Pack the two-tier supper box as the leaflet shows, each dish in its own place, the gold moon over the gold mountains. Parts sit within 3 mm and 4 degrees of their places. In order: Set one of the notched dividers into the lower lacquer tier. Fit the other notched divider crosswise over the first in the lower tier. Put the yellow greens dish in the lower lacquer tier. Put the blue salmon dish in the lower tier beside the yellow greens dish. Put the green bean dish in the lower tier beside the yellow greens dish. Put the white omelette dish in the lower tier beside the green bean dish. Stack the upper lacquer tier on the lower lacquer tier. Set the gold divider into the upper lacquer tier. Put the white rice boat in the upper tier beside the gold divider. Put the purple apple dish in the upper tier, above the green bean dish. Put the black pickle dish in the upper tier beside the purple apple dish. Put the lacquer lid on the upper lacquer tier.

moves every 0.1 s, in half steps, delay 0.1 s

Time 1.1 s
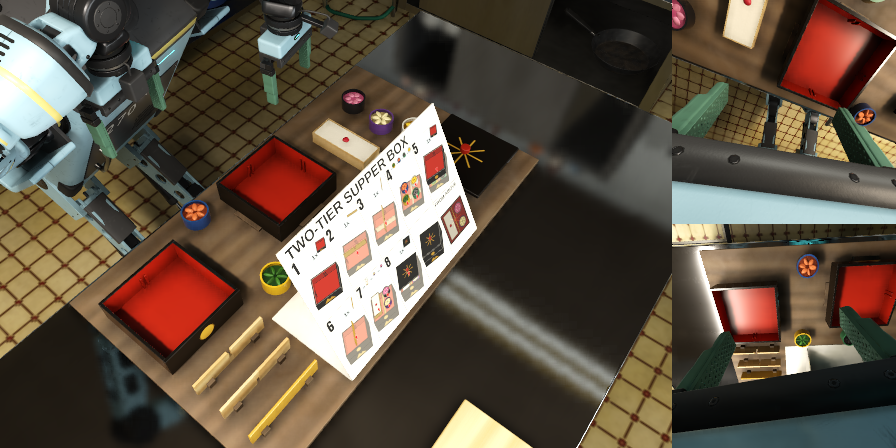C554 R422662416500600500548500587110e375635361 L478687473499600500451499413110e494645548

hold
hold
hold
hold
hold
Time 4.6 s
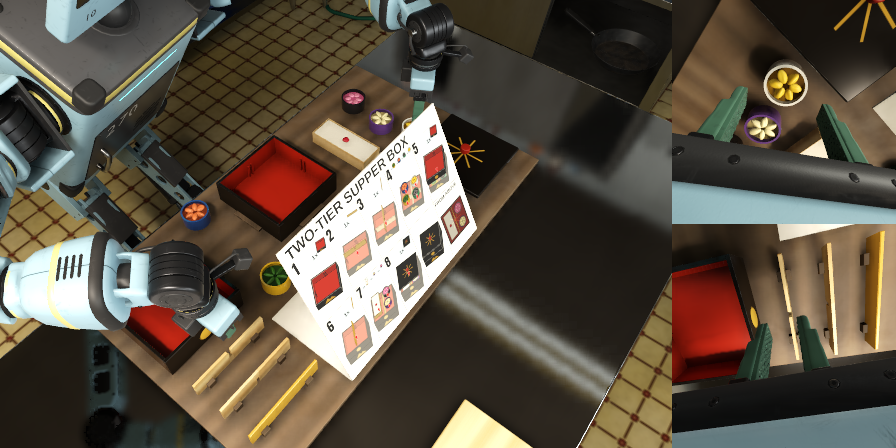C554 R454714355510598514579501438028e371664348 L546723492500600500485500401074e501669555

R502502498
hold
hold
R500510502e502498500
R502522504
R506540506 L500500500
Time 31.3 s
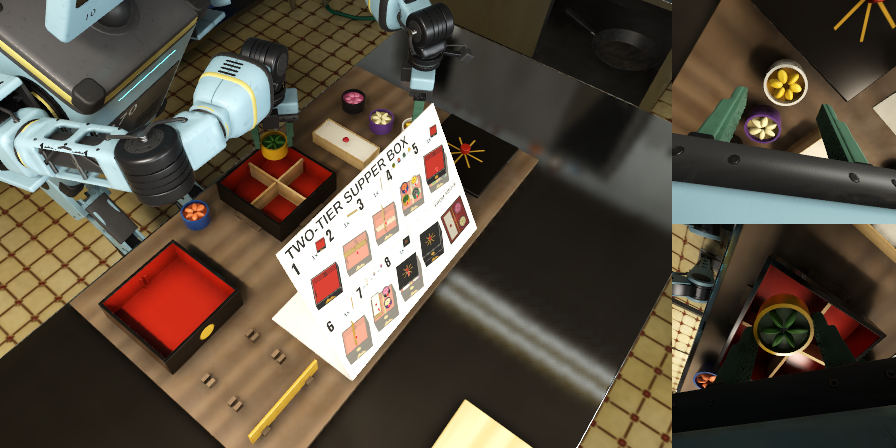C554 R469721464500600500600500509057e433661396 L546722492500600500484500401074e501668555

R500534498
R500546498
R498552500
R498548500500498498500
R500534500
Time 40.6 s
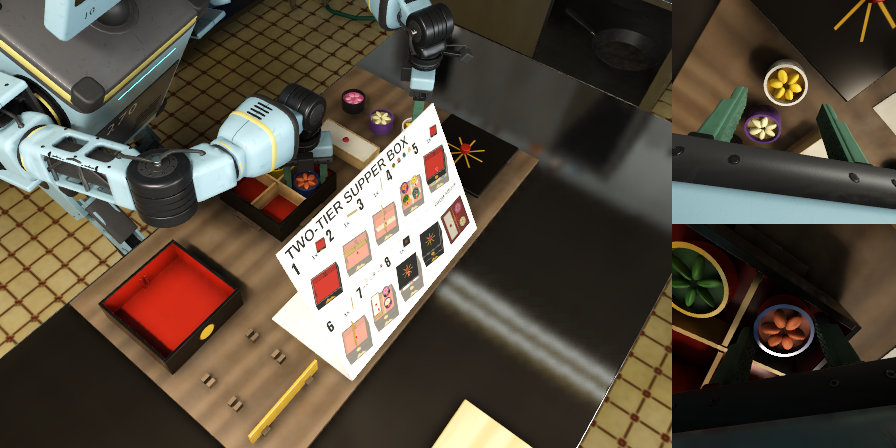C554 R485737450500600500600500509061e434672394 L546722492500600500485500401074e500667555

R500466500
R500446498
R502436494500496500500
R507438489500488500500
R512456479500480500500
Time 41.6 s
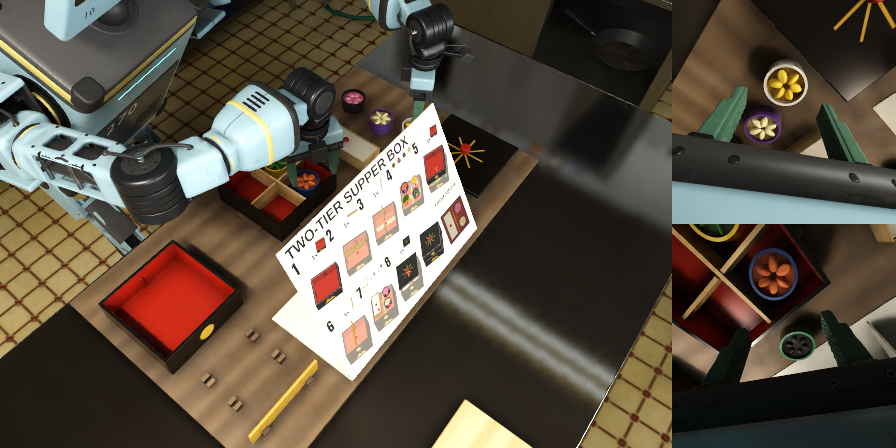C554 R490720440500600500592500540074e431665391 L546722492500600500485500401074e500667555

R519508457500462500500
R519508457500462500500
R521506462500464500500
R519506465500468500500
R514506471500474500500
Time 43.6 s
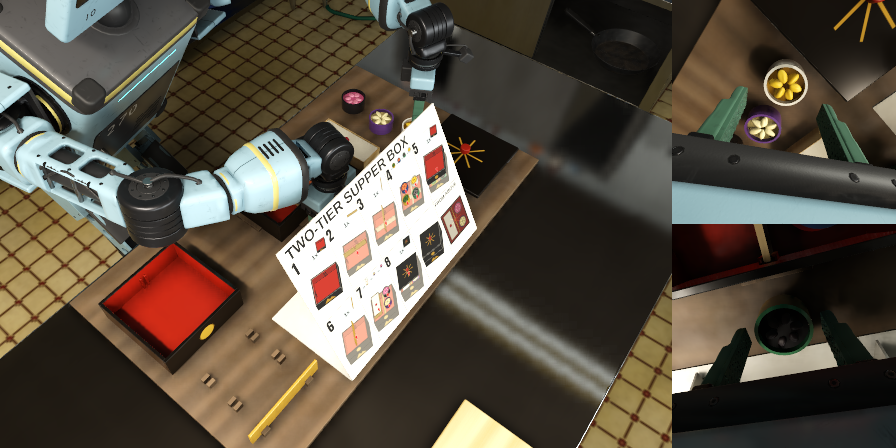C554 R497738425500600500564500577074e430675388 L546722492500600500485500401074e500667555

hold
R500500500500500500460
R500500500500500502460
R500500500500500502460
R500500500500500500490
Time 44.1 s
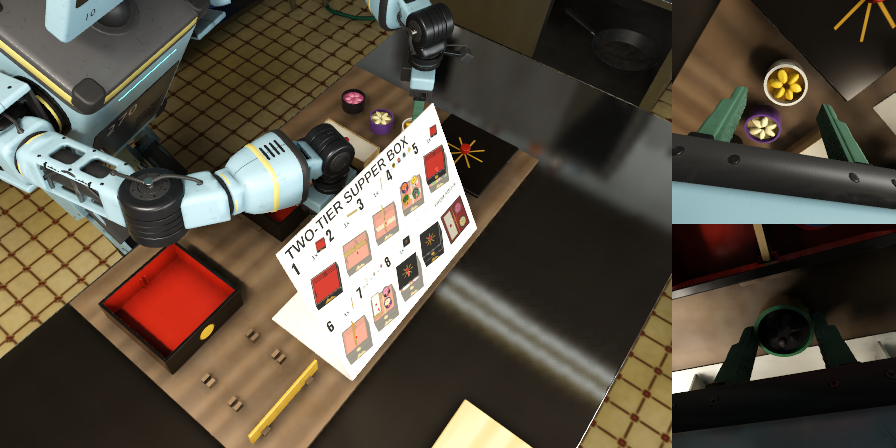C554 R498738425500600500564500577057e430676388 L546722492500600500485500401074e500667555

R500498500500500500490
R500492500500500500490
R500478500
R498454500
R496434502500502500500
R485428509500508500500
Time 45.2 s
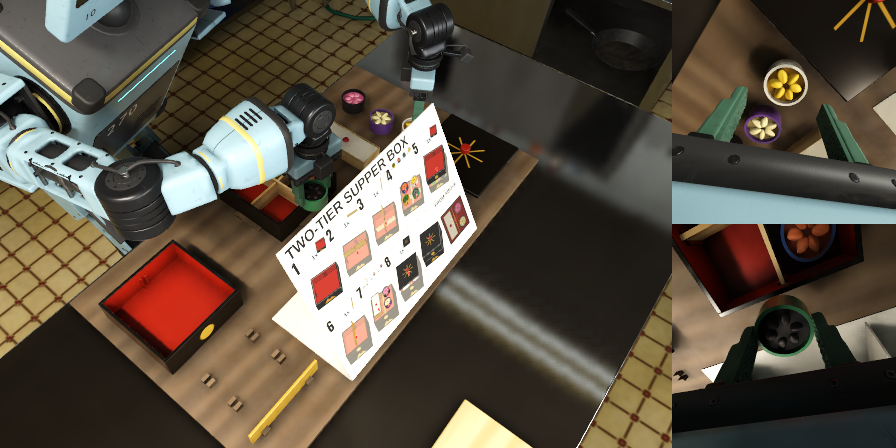C554 R488719430500600500576500565057e427665383 L546722492500600500484500401074e500667555

R427492538500538500500e483482483
R427494538502538500500e481478482
R427502538502536502500
R429510537500536502500
R435516533500534502500
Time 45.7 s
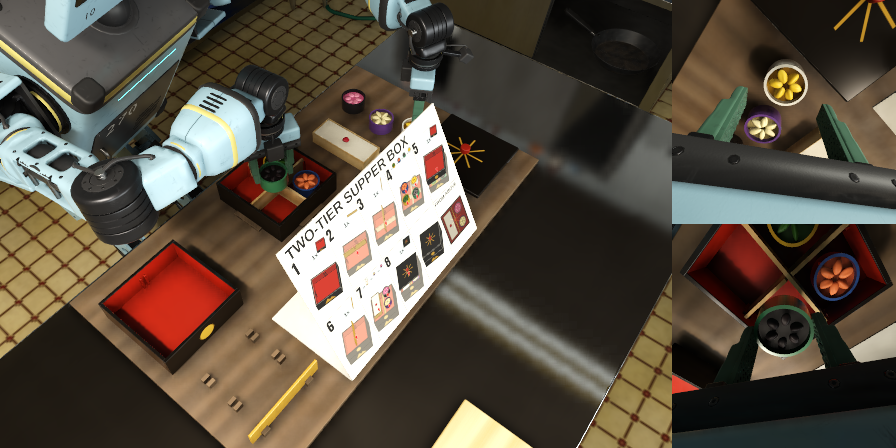C554 R468717440500600500594500534057e422660379 L546722492500600500485500401074e500667555

R444516528500530500500
R458514521500522500500
R475508514502514502500
R489504507502508502500
R498500502500502500500
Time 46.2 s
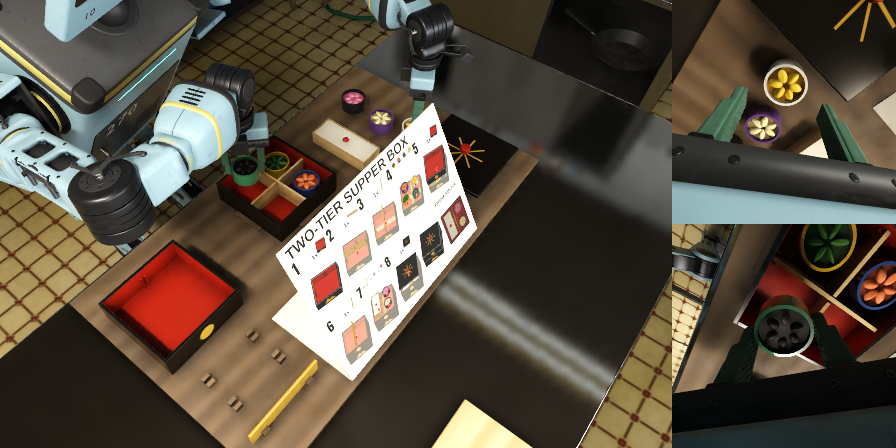C554 R455721447500600500599500510057e422660378 L546722492500600500485500401074e500667555

hold
hold
R500508500
R500518500
R500534500
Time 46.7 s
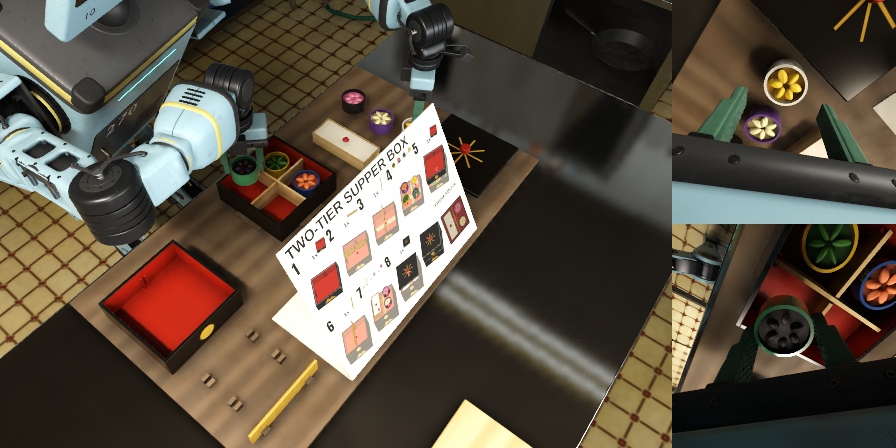C554 R454722447500600500600500509057e422660378 L546722492500600500485500401074e500667555

R502548500e506522500
R500552500e508522503
R500546500e504520500
R500532500
R500518500
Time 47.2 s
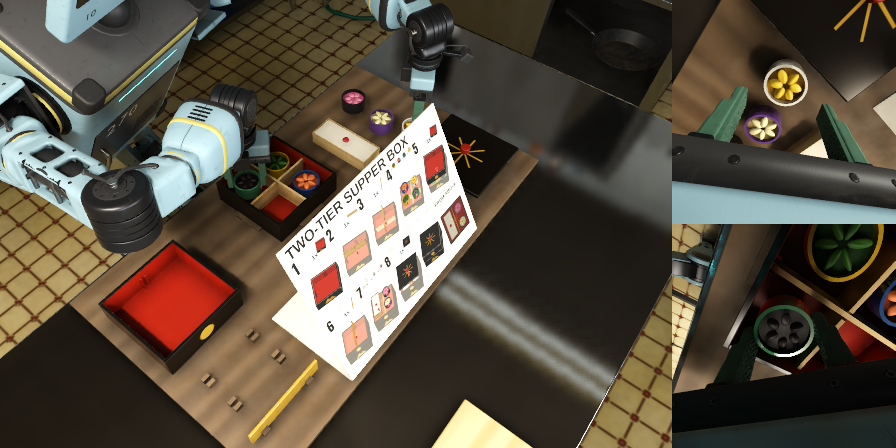C554 R455734447500600500600500509057e423666378 L546722492500600500485500401074e500667555

R500510500
R500504500
hold
hold
R500500500500500500510
R500500500500500500505
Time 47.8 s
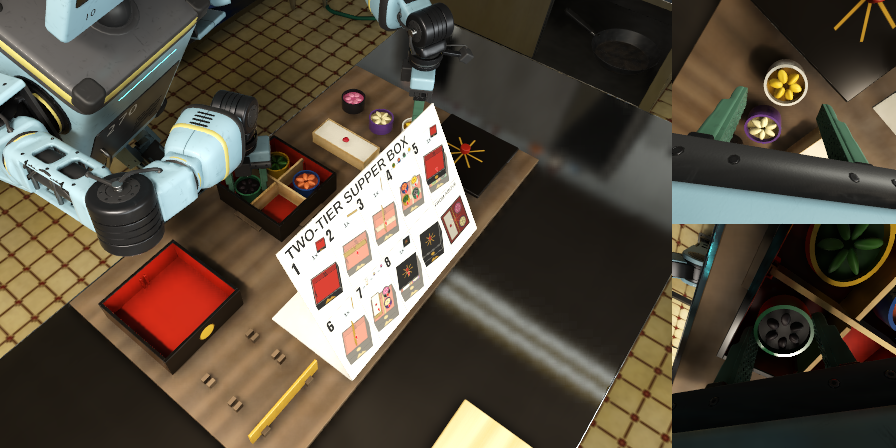C554 R455737447500600500600500509057e424668379 L546722492500600500485500401074e500667555

hold
hold
R500496500 L500506500
R500488500 L500518498
R500472500 L498532498502502500500
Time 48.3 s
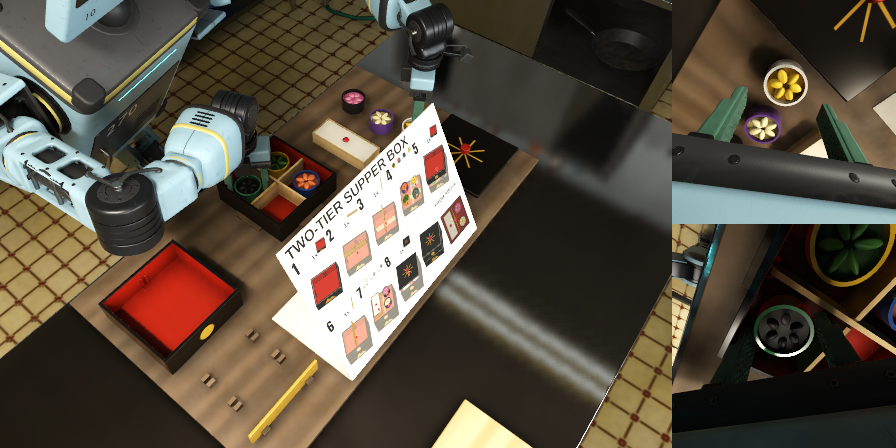C554 R455736447500600500600500509062e424667379 L546723492500600500484500401074e500667555

R500452500 L498548498
R499440492500496500500 L498552498
R496436480502492500500 L498548498
R489446463504486500500 L498536498
R480462442504480500500 L500522498
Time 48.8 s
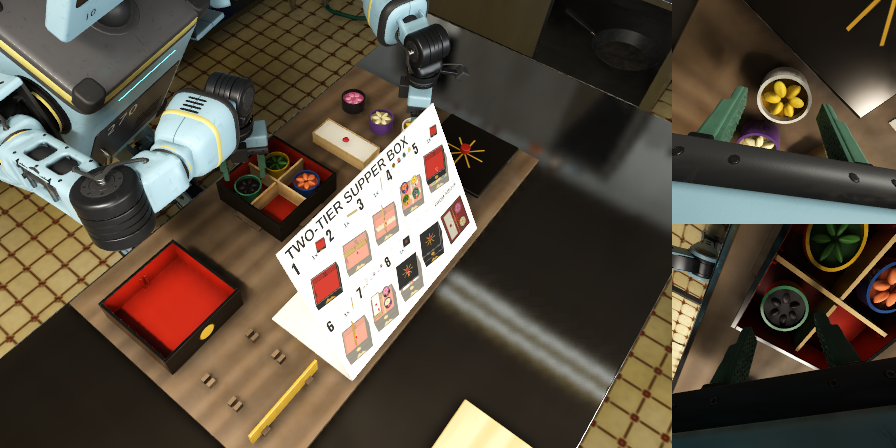C554 R454723445500600501599500512062e420661376 L546735492500600501484501401074e501673554

R476476426506472502468 L500510500500502500460
R475486416508468503500e428508440 L500502500500502500460
R473490414508468503500 L500500500500500500460
R471492411506468502500 L500500500500498500460
R471492411506466504500 L500500500500500500490
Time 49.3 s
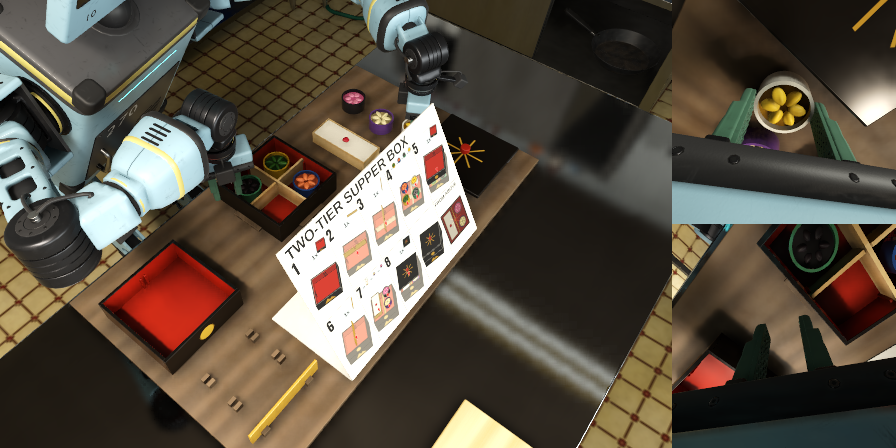C554 R448716425498600506593499537030e402662360 L546738492500600500483501401057e501674554

R473492412506466504500 L500500500500500500490
R473492410506466504500e426510468 L500494500500500500490
R471492409506466504500 L500486500
R473492416506470504500 L498468498
R476494426504472504500 L494446496
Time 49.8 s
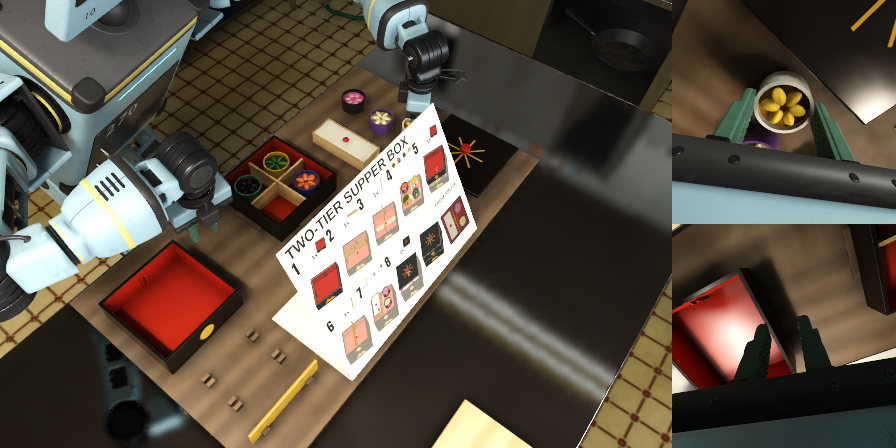C554 R440714400492599510576499565030e382666350 L546736492500600500483500401057e501673554

R481494440502478504500 L483432487500498500500
R487496461502484504500 L466436473500496500500
R494498479 L445452456500494500500
L428468442500492500500
R500500498 L417478435500492500500e500480474
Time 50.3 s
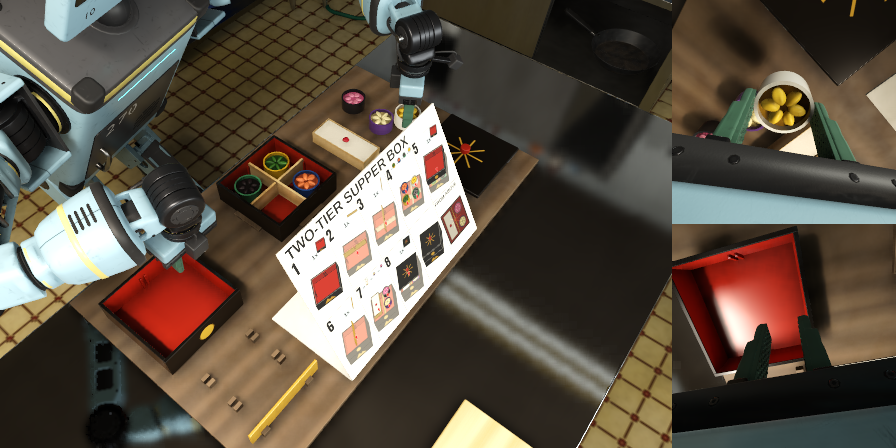C554 R435713386487598512563499577030e373669348 L538721486500600500486500401057e501667553

Re500494500 L413482433500492500500e501480464
R500500500 L413482431500492500500e501484458
L413482431498492502500e499482456
R500502500500498500500 L413492433498490502500e498482450
L413496433500490500500
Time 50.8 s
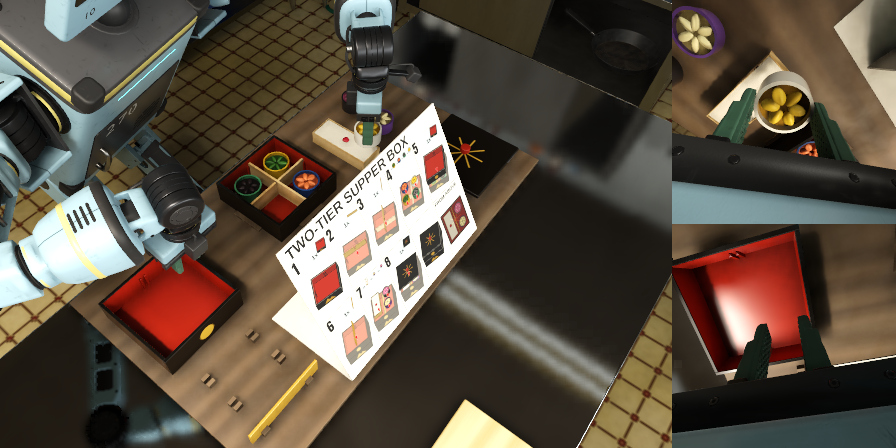C554 R435713386487598511564500577030e373668348 L515716467501600500494500400057e501662543

L413500431500492500500
L413508431500492500500
L413512433498492500500
L413512433498492500500e484496424
L417510435500492502500e480494426
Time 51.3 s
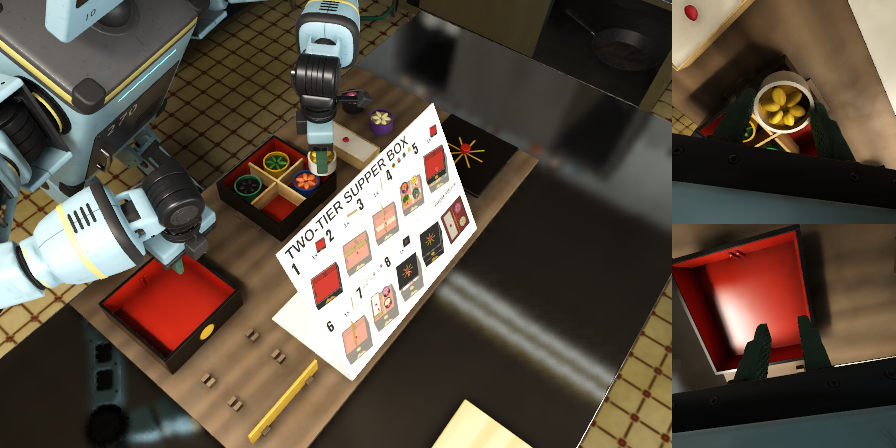C554 R435713386487598511563500578030e373668348 L491717449501600501503501400057e499660525

L424508440500492500500e477496430
L438506451498494500500e480500444
L458506469498496500500e485498463
L477504482
hold
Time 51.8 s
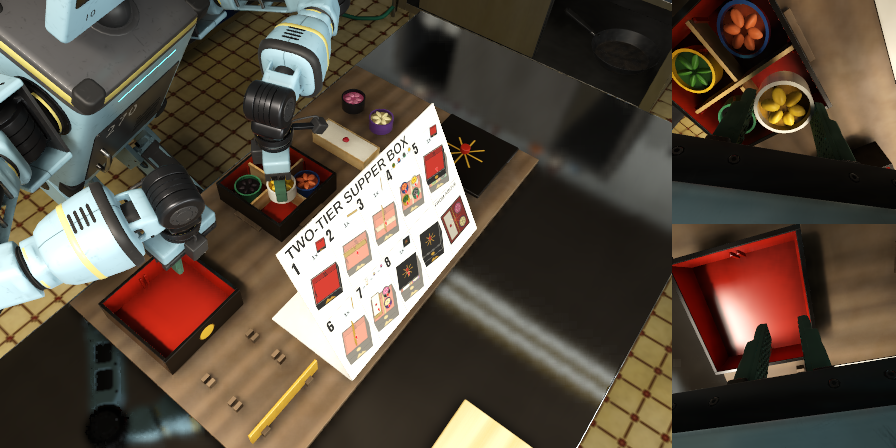C554 R435713386487598511563500578030e373668348 L472720434501600500509500400057e494659508

hold
hold
L500504502
L498510502
L496522502
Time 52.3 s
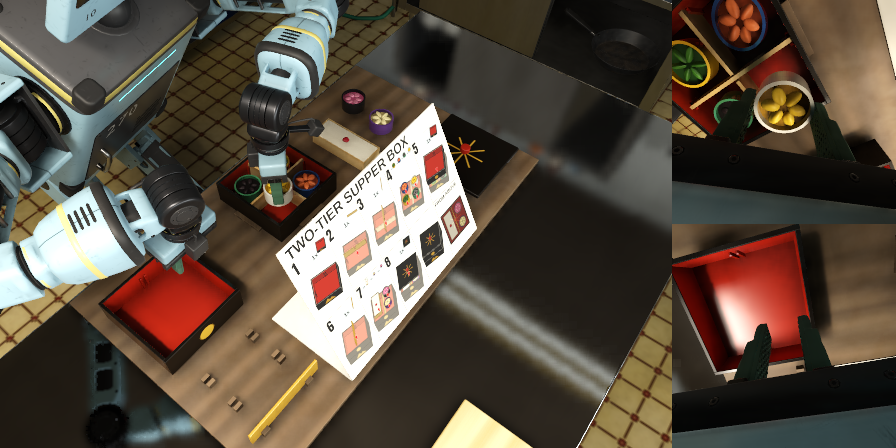C554 R435713386487598511563500578030e373668348 L471720434501600500509500400057e493659507

L496534502500498500500
L498544502
L498550502
L498544500
L500534500
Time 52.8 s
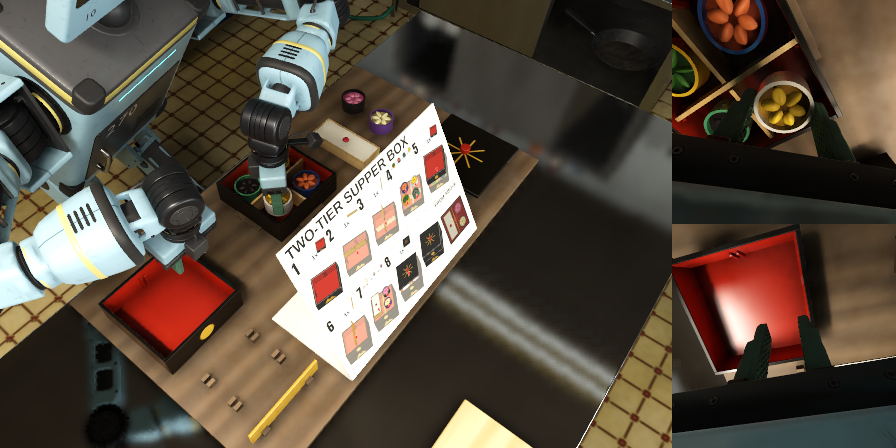C554 R435713386487598511563500578030e373668348 L470730434501600500510500401057e494664506

L500522500
L500512500
L500506500
L500504500
hold
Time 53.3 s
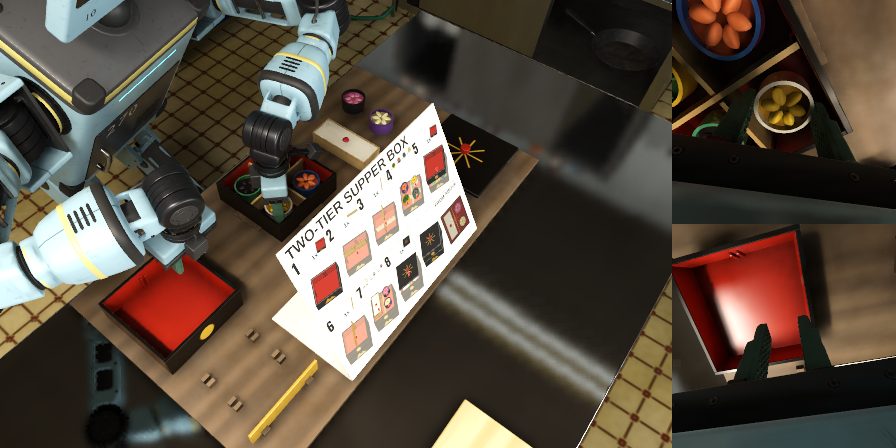C554 R435713386487598511563500578030e373668348 L470736434500600500510500401057e494668506

hold
L500500500500500500510
L500500500500500500504
hold
hold
R504502504 L500496500
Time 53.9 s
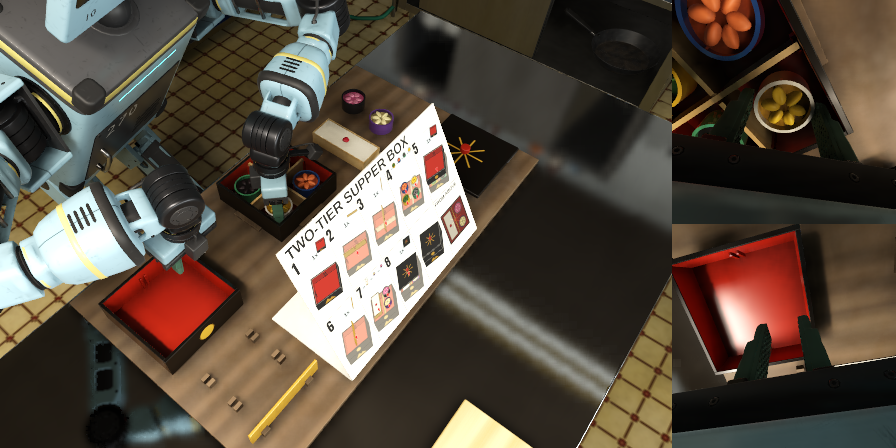C554 R435713386487598511563500578030e373668348 L470736434500600500510500401061e494668506

R509504511 L500486500
R515506519 L502466502
R520508526 L502444502
R522508526498502500500 L507434511500504500500
R518508522 L520438528500510500500
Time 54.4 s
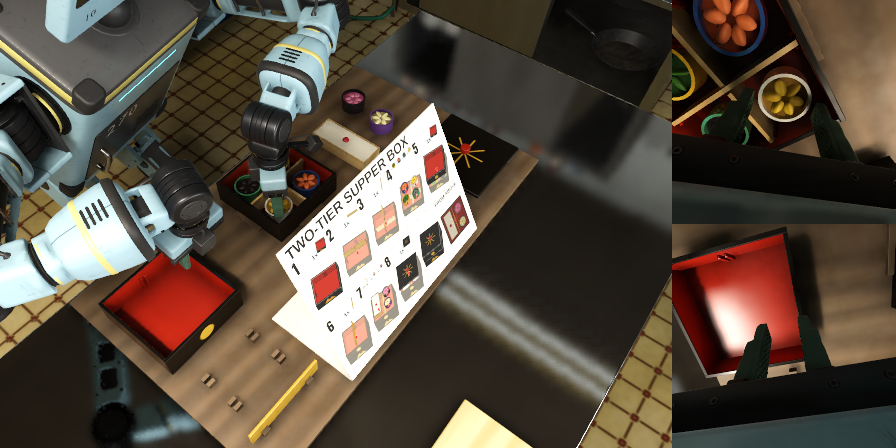C554 R438714390486598511563500578030e377668349 L470729434501600500510500401061e494664507

R511506515 L534454549500518502500e516476555
R505502508 L549476568502524502500e522486578
L558492581502528500515
L561500589500530500500
L563502591500532500500
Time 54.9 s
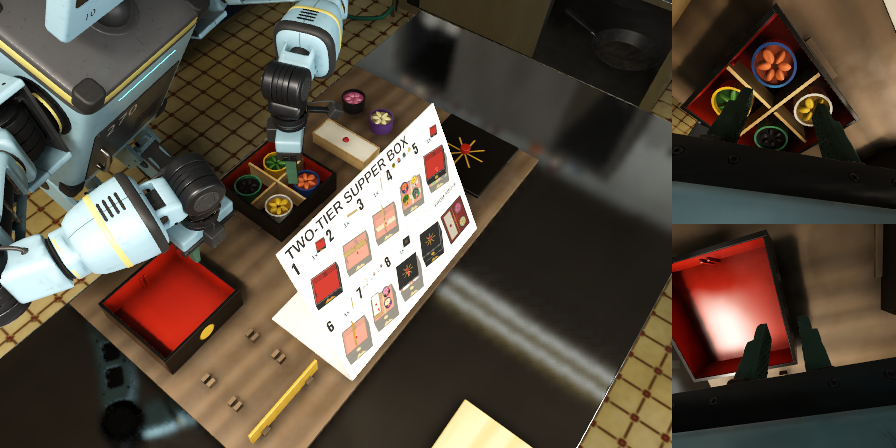C554 R441715393487599510564500577030e382668350 L481719449500600500492500400071e499659524

L563504591502532500500
L563504589502530500500e501510592
L563502589502530500500e494508596
L563502589500532500500e489510591
L563502589500532502500
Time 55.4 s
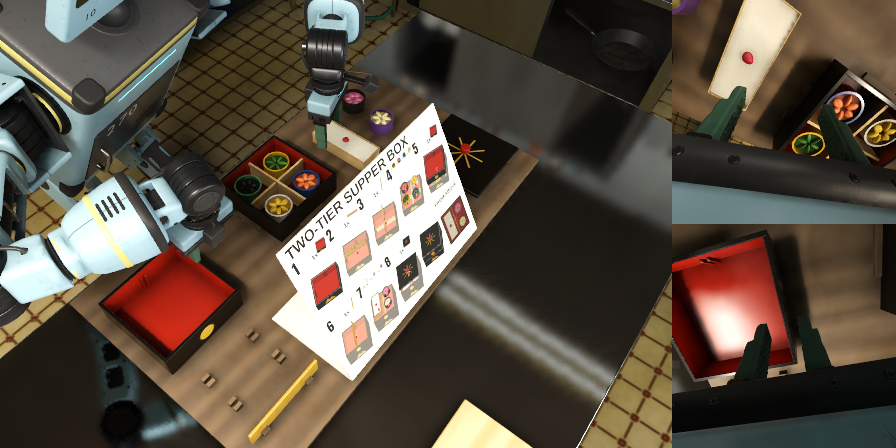C554 R441715393487599511564500577030e381668350 L498720474500600500463500407076e500663551

L561502587502530500500
L556502581502528500500
L543502564502522500500
L531502543502514500500
L516502521500508500500
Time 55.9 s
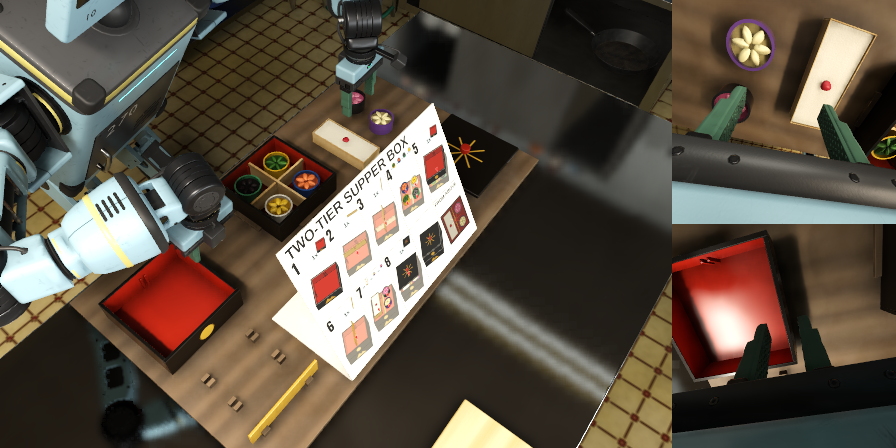C554 R441715393487599511564500577030e381668350 L514720496500600500440500420076e496667571

L505500508500504500500
hold
hold
hold
R498512500
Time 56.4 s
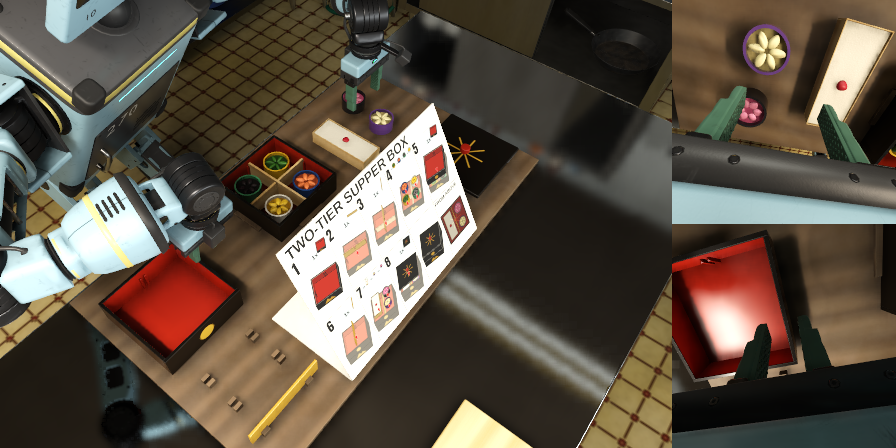C554 R441715393487599511564500577030e381668350 L516720499500600500436500423076e495668573

R496526502
R494546504502500498500
R492560505502498498500
R492562505e496524498
R492556505e494516498
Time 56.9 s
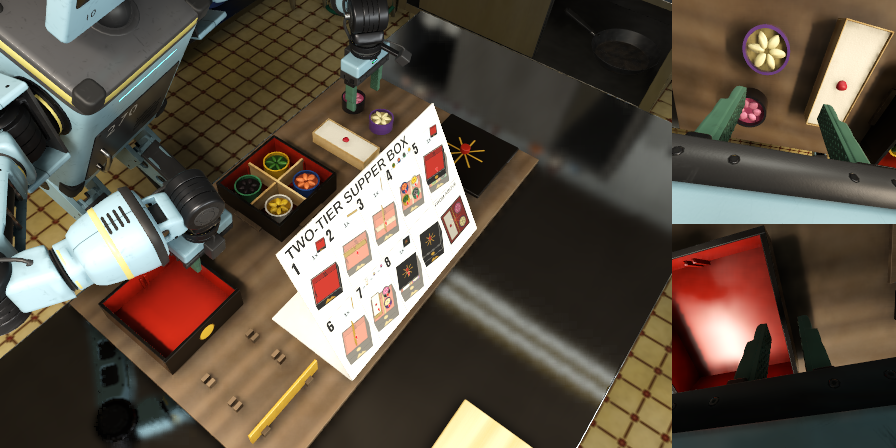C554 R439726394487599511563499578030e380673349 L516720499500600500436500423076e495668573

R494548506
R496538504
R496526504
R498514502500500500470
R498506500
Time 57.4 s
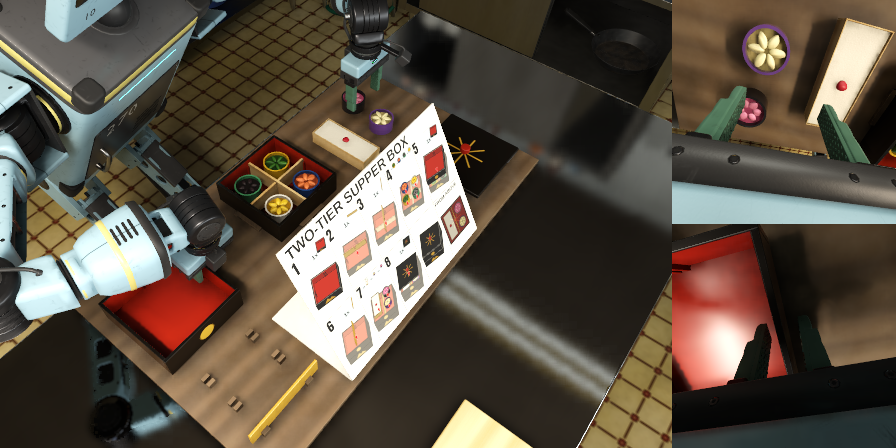C554 R438737395487599511563499578028e380677349 L516720499500600500436500423076e495668573

R500502500
hold
hold
R500494500
R500486500
R500464498
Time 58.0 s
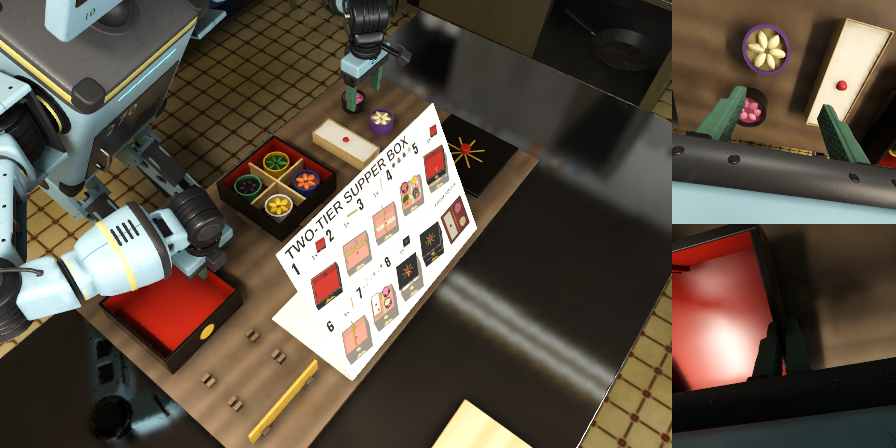C554 R438737395487599511563500578006e380678349 L516720499500600500436500423076e495668573

R502446498 L500500500
R506432502498506502500
R514430505498512502500
R527444508500524502500e521468508
R541462511500536500500
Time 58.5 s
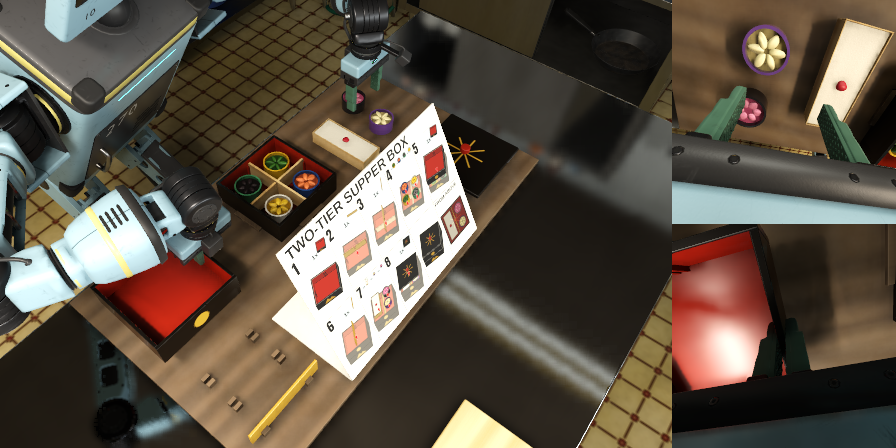C554 R439723395488599512567499575006e380672349 L516720499500600500436500423076e495668573

R551478512498546500500
R557486513498554502500
R557490511498558502500
R554492508498558500500
R546492506500556500500e521488510
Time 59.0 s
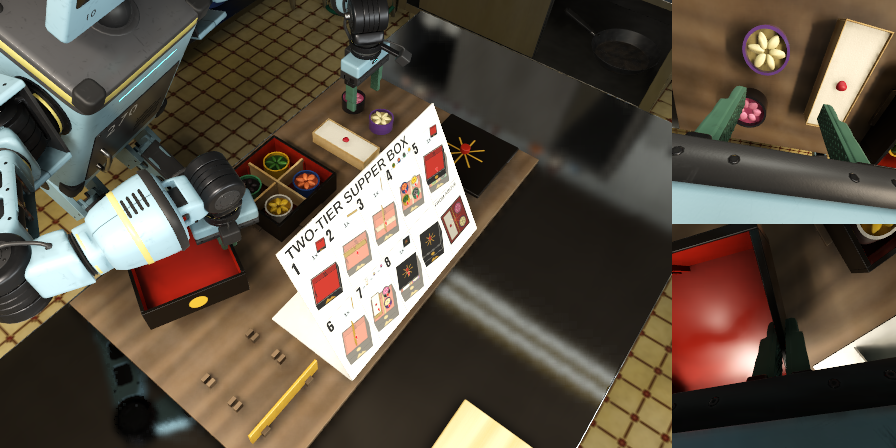C554 R453717399494598516593499537006e389668352 L516720499500600500436500423076e495668573

R542490505500556502500e519484512
R538490503500558502500e517488509
R532492505498558502500e511490507
R526490504498558500500e509488507
R522492506500558502500e508484507
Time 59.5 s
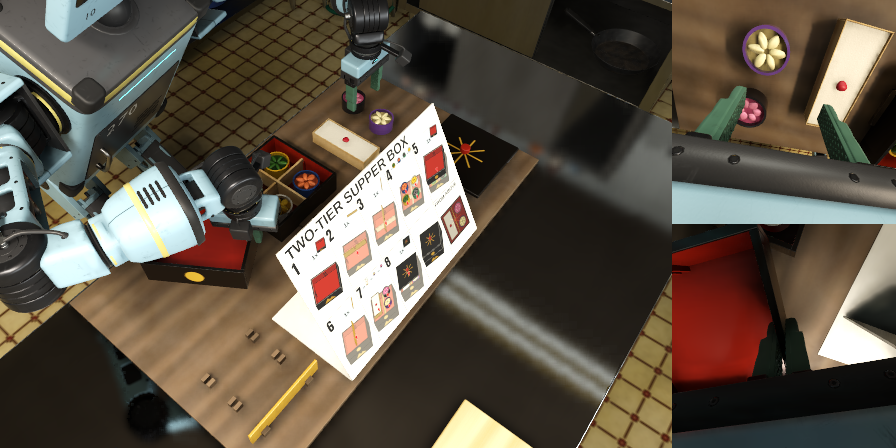C554 R464715400504598517598499482006e394665355 L516720499500600500436500423076e495668573

R517492509502556502500
R513492511500556502500
R507498513500558502500
R503500514502558502500
R501504518502558502500
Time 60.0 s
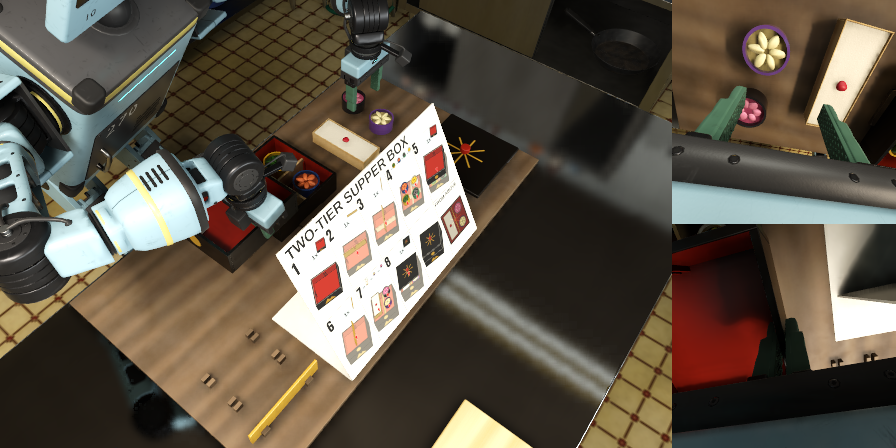C554 R469713403513598512574499432006e396662357 L516720499500600500436500423076e495668573

R498506522502558502500
R494508528502556502500e509484509
R492506529502556500500e511482511
R489506535502558502500e519484516
R489508539502558502500e523484518
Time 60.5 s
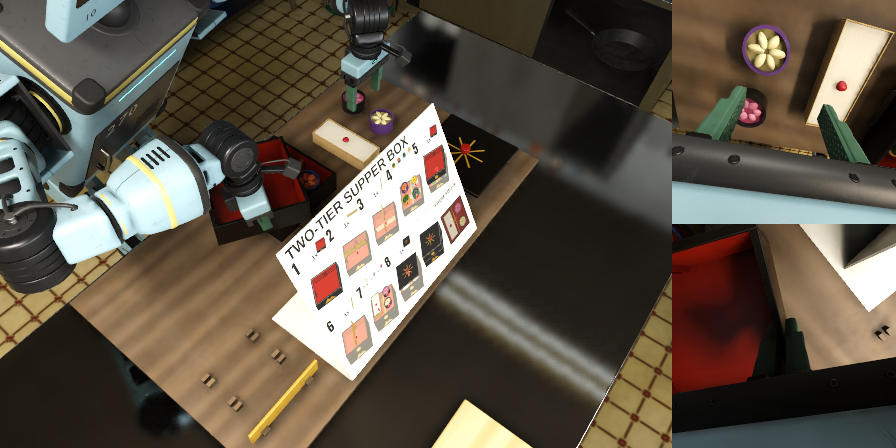C554 R468715409518598504527499404006e398659359 L516720499500600500436500423076e495668573

R488506545502558502500
R488506551502558502500
R488508555502556502500
R491506558502556500500
R493504558504552500500
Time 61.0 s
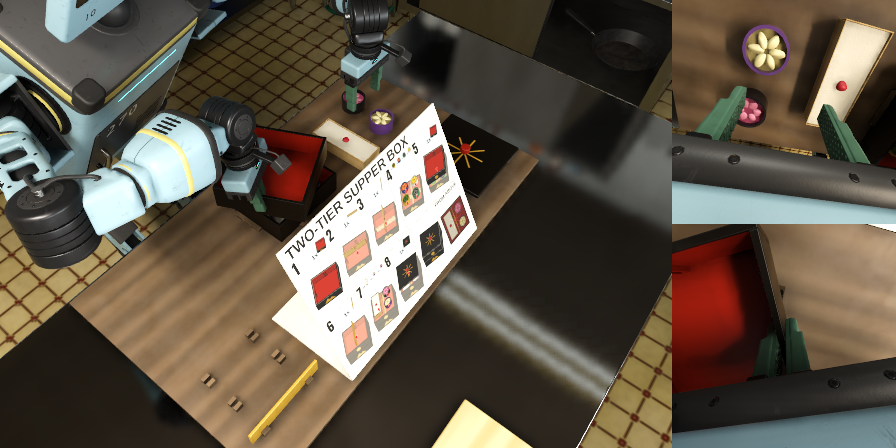C554 R465718422517598494471499404006e408654366 L516720499500600500436500423076e495668573

R494504554504546500500e537482543
R497504542502534498500e529486536
R498502526502520498500
R499500512502510500500
hold
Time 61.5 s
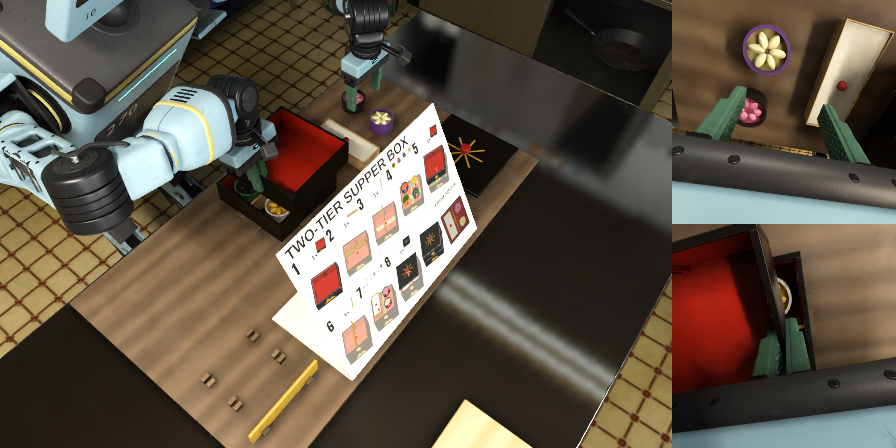C554 R464720434514598489438500422006e417651376 L516720499500600500436500423076e495668573

R500498500502500498500
hold
hold
R496498500500500498500
R492500497
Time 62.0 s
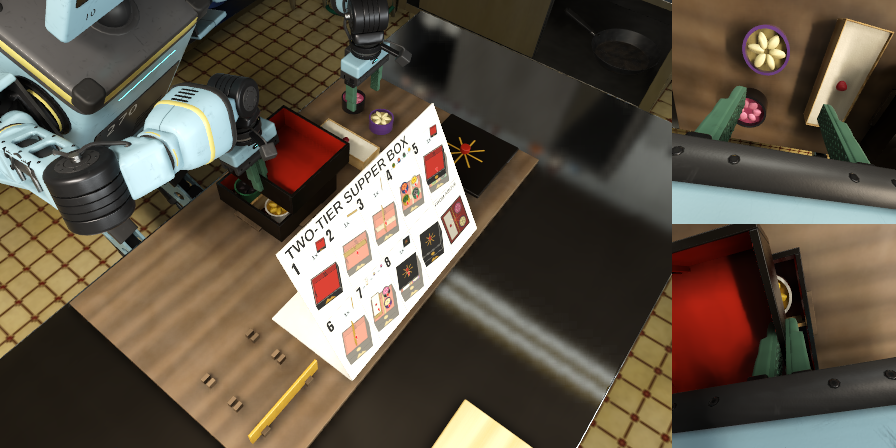C554 R464720435514599490437501423006e417651376 L516720499500600500436500423076e495668573

R485500491502502498500
R477502488502502496500
R475504488
R477506490
R485508493
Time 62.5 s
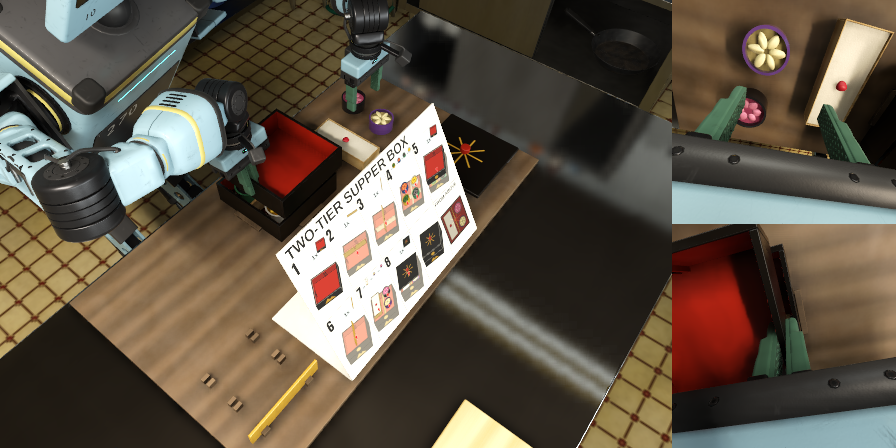C554 R460721432515598489436502423006e414651373 L516720499500600500436500423076e495668573

R492510495
R496510498
R498508500
R500506502
hold
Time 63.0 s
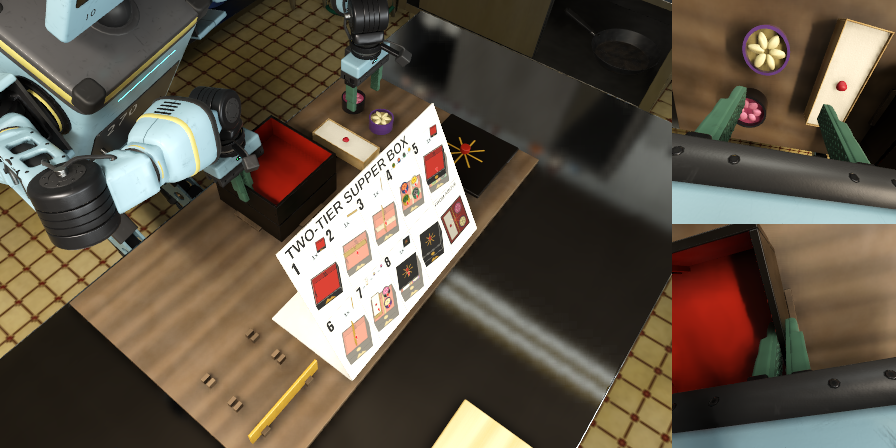C554 R457724431515598489436501423006e413652371 L516720499500600500437500423076e495668573

R500502500502500498500
R500502500
hold
hold
R500502500500500500520
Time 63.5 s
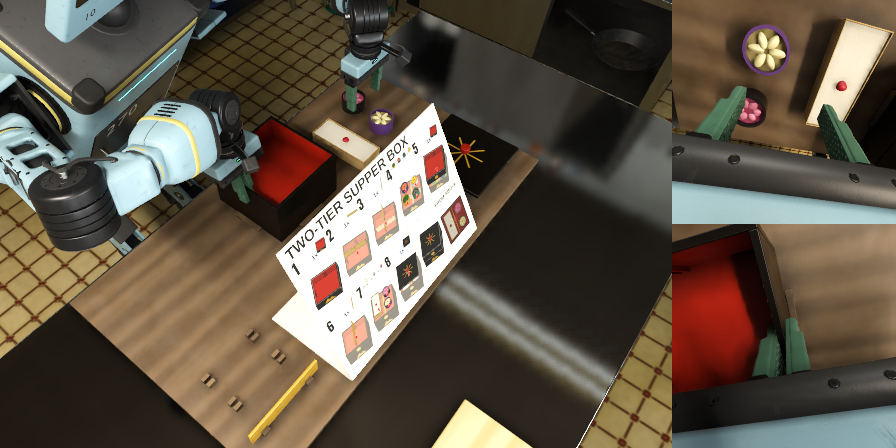C554 R457724431516598490436502423006e413653371 L516720499500600500436500423076e495668573

hold
hold
hold
R500492500
R500480500
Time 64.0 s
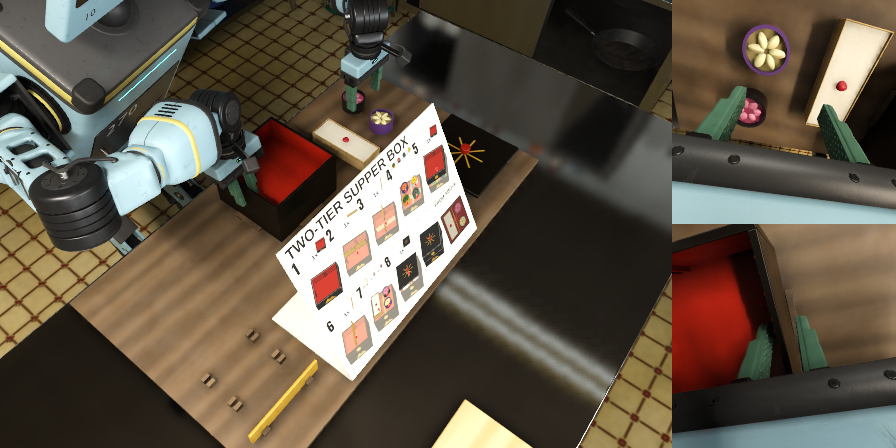C554 R457724431516598490436502423026e413653371 L516720499500600500436500423076e495668573

R502458500
R502432500
R498418496498502500500e478454504
R495416488498506500500e470452500
R488432469500512500500
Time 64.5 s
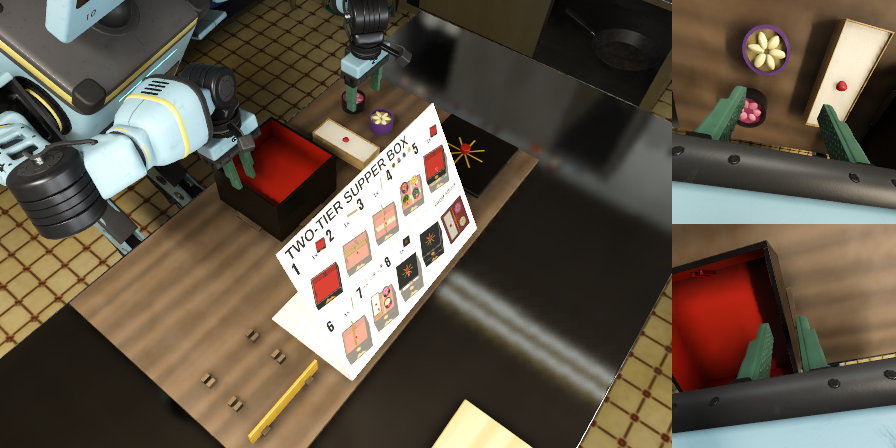C554 R457708430516598489435502424026e409646371 L516720499500600500436500423076e495668573

R480458446500520500500
R472486426500528500500
R467504411500534502500
R464512403500536502503
R462512403500538500500e423518456
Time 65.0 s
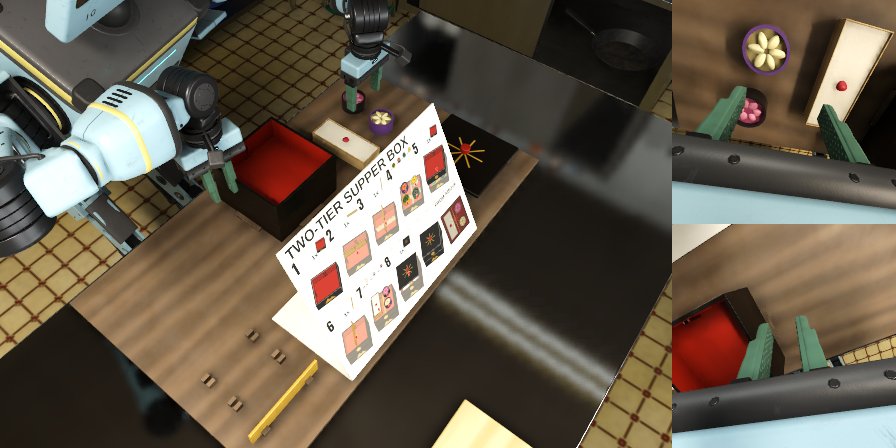C554 R450701412512598486419502442026e395644363 L516720499500600500436500423076e495668573

R461512405500538500500e425518464
R463512405500536502500e428524468
R464514403500536502500e430528472
R464512403498536500500e430528476
R469512405498536500500e439524483
